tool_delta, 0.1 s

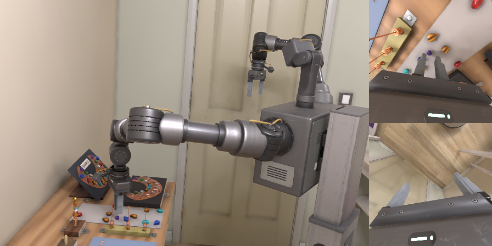R 388 285 1951, 0 100 0, -62 0 -78, 110. L -194 629 1246, 0 100 0, -43 0 90, 23. Base. Camera 670, 2 23 97, 100 -7 0

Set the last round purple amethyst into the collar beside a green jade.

R500499501 L503497507500501499500 B500500500
